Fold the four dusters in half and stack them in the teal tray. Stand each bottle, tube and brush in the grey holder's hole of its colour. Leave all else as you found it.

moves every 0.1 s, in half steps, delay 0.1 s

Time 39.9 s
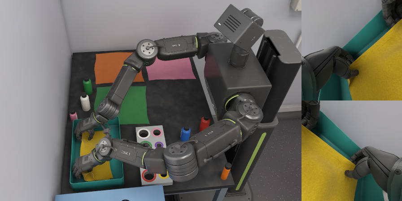C547 R436767444490599499401490488022t513522605i518556605m503558605r489557602l477559592e502700509 L441767406490599499599511512022t513478604i518443605m503443605r490443602l476441592e529695373

L502498504m500501500
Rm500499500
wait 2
R502492502 L502492500
R504486502 L502484500500500498500
R504472502500500498500 L504470498e500480502
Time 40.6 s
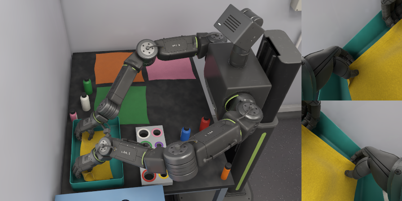C547 R436767444490600499401490488022t513522605i518556605m503557606r489557602l477559592e502700509 L441767406490599499599510512022t513478604i518443605m503444605r490443602l476441592e529695374

R506460504 L506458498500500496500
R508450504500498496500 L508450498500500496500
R512444505500498496500 L510446501500500494500
R514444505500500494500 L514444501500500494500
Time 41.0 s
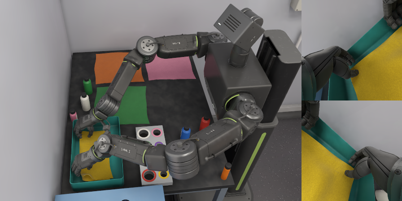C547 R437761444491600499401491488022t513522605i518556605m503557606r489557602l477559592e501696511 L442761405491600499599509512022t513478604i518443605m503444605r490443602l476441592e530691373

R518444505500500494500 L518444503500500494500
R522446505500500492500 L522444503500500492500
R526446505502500492500 L524446505500500492500e512466497
R528450507502500492500 L528450505500500492500e512472495
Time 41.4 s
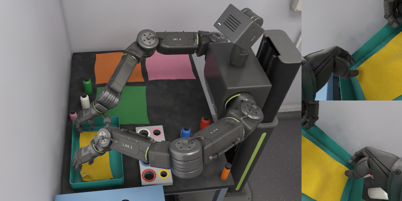C547 R440751445495600499401495488022t513522605i518556605m503557606r489557602l477559592e502690513 L444751405495600500599505512022t513478604i518443605m503444605r490443602l476441592e532686371

R528454505500500494500e501480514 L528454505500500494500e512474495
R524464503500500494500 L524464505500500494500
R516476503 L516476505
R510488503 L510486505
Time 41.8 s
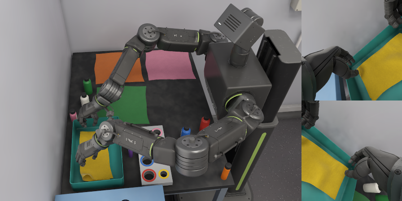C547 R444743446499600500401499488022t513522605i518556605m503557606r489557602l477559592e502685516 L449743406499600500599501512022t513478604i518443605m503444605r490443602l476441592e535681370

hold
hold
hold
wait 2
R502498504
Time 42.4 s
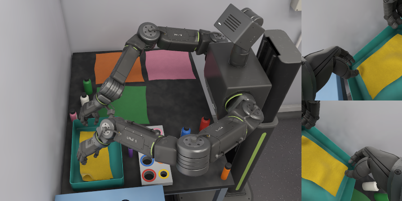C547 R445742446500600500401500488022t513522605i518556605m503557606r489557602l477559592e502684516 L450742406500600500599500512022t513478604i518443605m503444605r490443602l476441592e536680369

R502498506
hold
hold
R502498502
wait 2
R504498506t500495500i500506500m500505499r500506500l500505500 L504498506t500506500i500494500m500494500r500495500l500494500
R505498510t500489500i500511500m500511499r500510500l500511500 L505498510t500511500i500489500m500488500r500490500l501490500
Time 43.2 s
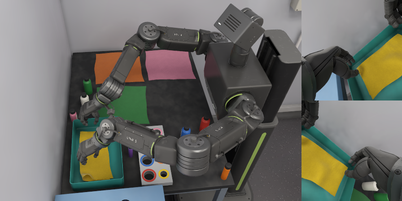C547 R445742446500600500401500488022t513522605i518556605m503557606r489557602l477559592e502684517 L450742406500600500599500512022t513478604i518443605m503444605r490443602l476441592e536680369

R509496520t500487500i500513500m500513500r500513500l501511500 L509496520t500513500i500488500m500487500r500489500l501490500
R515496529l501506500 L513496529i500492500r500491500l501494500
R518496541l500503500 L516496541l500496500
R521496551l500502500 L519496551l500497500
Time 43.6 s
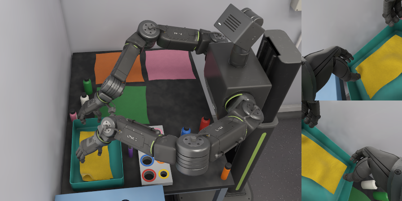C547 R446742449500600500401500488047t513510605i518569605m503570605r489570602l477570592e502683520 L451742409500600500599500512047t513491605i518431605m503430606r490431603l477430592e535679370

R525496563500502498500 L525494563
R528494574l500501500 L528494572500502500500e483486527
R532496580 L530494582e478484533
R534496586500502500500 L530496586e476484539
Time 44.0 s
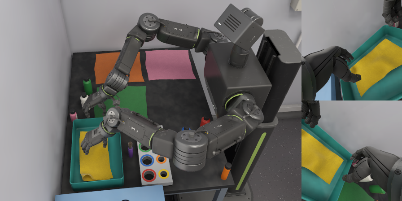C547 R450741458500600500401500489050t513508605i518571605m503571605r489571602l477573592e502681531 L454741419500600500599500512050t513492604i518430605m503429605r490429603l477427592e534678373

R533496588 L529498588500502500500
R531498590500502498500 L529498588
R529498590 L529498588500502500500
R529498590500502498500 L527498588
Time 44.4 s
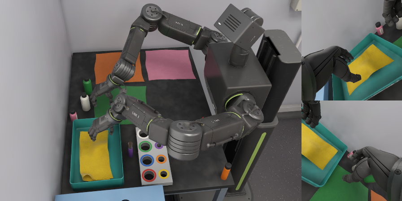C547 R455741473499600499401499489050t513508605i518571605m503571605r489571602l477573592e506679546 L459741434500600500599500511050t513492604i518430605m503429605r490429603l477427592e529675380

R529500590 L525498589500502500500e471490557
R527500592 L525500591e471492563
R529504598502502498500 L525504595500504500500e470494569
R529508604502504498500 L525510603e468502576
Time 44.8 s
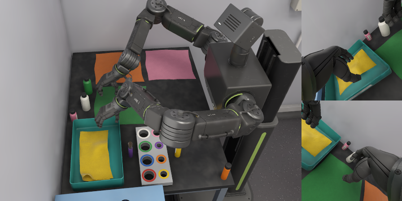C547 R460741489500600499400500490050t513508605i518571605m503571605r489571602l477573592e512679561 L464741450500600499600500510050t513492604i518430605m503429605r490429603l477427592e524673389

R526514608 L522514607502504500500e468508582
R526520610500504500500 L522520607e469514587
R525526601 L521524599e474520583
R523530587 L519530587500502500500e478524577
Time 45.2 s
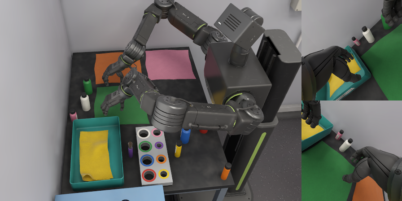C547 R465743508500600499400500492050t513508605i518571605m503571605r489571602l477573592e522682577 L467743468500600500600500508050t513492604i518430605m503429605r490429603l477427592e519674403

R517534563502502498500 L515534565e485522559
R512538543 L512538543
R509548522 L509548520502502500500
R507558510 L508556508
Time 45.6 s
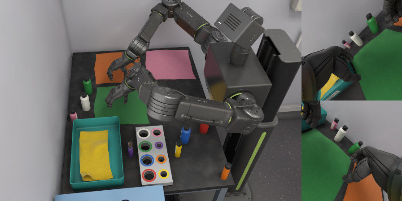C547 R468749521500600499400500493050t513508605i518571605m503571605r489571602l477573592e530687586 L470749481500600499600500507050t513492604i518430605m503429605r490429603l477427592e516678415

R506564502 L506564502
R504564500 L504564500
R504558500 L502558500500500502500
R502548500 L502548498e495526510
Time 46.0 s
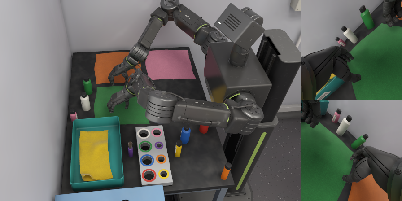C547 R468760523501600500400501493050t513508605i518571605m503571605r489571602l477573592e530692586 L471760483501600500600499506050t513492604i518430605m503429605r490429603l477427592e514685417

R502534498e488508491 L502534498
R502520498 L502520498
R502508498 L502510498
hold
